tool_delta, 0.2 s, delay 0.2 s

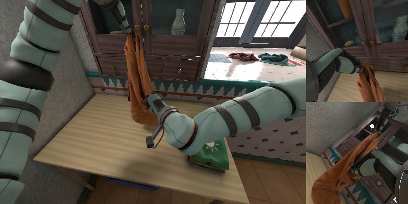R -23 281 321, -30 71 64, -30 -71 64, 0, tips 13 37 104, 18 43 106, 3 39 106. L -86 50 448, 39 88 27, 43 9 -90, 0, tips 14 -35 105, 18 -45 106, 3 -38 105. Base. Head 10 33. Camera 1392, -1 64 77, 100 2 0

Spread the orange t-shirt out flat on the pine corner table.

R501500500t504531481i497477488m502488492 L499500499t504465480i498522488m501510493 B500500500
